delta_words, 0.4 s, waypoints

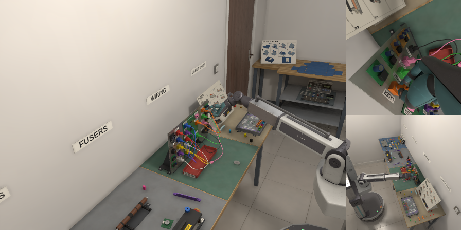R 181 846 1623, -99 -8 12, -9 100 -5, 0, tips 12 44 120, 16 62 122, 7 33 70, -8 29 64, -17 31 56. Base. Camera 1964, -3 47 88, 100 6 0

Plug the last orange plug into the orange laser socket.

R left 6 up 2 near 1 cw 2 tipleft 1t507527484i506467486m500500500r500500500l501500500 B500500500
